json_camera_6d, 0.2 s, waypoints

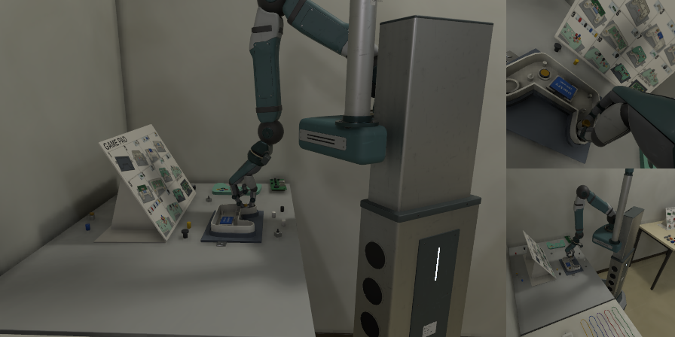R -21 110 1087, 19 96 21, -95 13 28, 5, tips 16 32 124, 16 60 125, 7 45 62. Base. Camera 1178, -1 -97 -23
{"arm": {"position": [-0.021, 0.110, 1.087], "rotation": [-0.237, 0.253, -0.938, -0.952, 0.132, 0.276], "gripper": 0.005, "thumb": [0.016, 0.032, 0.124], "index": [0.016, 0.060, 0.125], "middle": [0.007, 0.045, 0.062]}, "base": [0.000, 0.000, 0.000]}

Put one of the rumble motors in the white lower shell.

{"arm": {"position": [-0.023, 0.112, 1.088], "rotation": [-0.233, 0.251, -0.939, -0.953, 0.133, 0.272], "gripper": 0.000, "thumb": [0.017, 0.042, 0.121], "index": [0.018, 0.051, 0.123], "middle": [0.007, 0.045, 0.063]}, "base": [0.000, 0.000, 0.000]}
